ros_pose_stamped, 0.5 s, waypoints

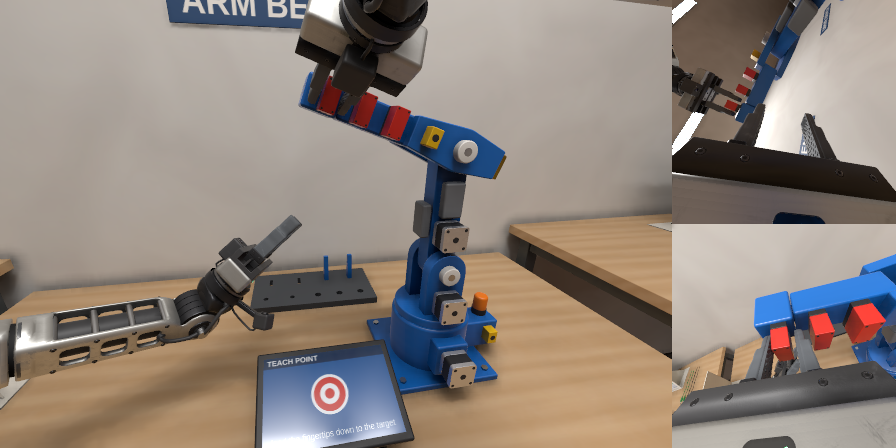R 503 176 465, 66 59 -47, 48 -81 -34, 29. L 530 255 277, 52 -59 62, 85 38 -35, 51. Base. Head 20 20. Camera 127 32 444, 88 32 -34, 34 -94 0
right_pose: {position: {x: 0.5027, y: 0.1762, z: 0.4648}, orientation: {x: -0.845, y: -0.139, z: -0.438, w: 0.274}}
right_gripper: {position: 0.0293}
left_pose: {position: {x: 0.5296, y: 0.2547, z: 0.2769}, orientation: {x: 0.082, y: 0.429, z: -0.550, w: 0.712}}
left_gripper: {position: 0.0511}
base: {forward: 0.0000, left: 0.0000, turn_left: 0.000}
head: {pan: 0.349, tilt: 0.349}

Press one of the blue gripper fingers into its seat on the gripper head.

right_pose: {position: {x: 0.4880, y: 0.1660, z: 0.4687}, orientation: {x: -0.845, y: -0.138, z: -0.437, w: 0.274}}
right_gripper: {position: 0.0263}
left_pose: {position: {x: 0.5350, y: 0.2458, z: 0.2753}, orientation: {x: 0.040, y: 0.436, z: -0.572, w: 0.694}}
base: {forward: 0.0001, left: 0.0001, turn_left: 0.000}
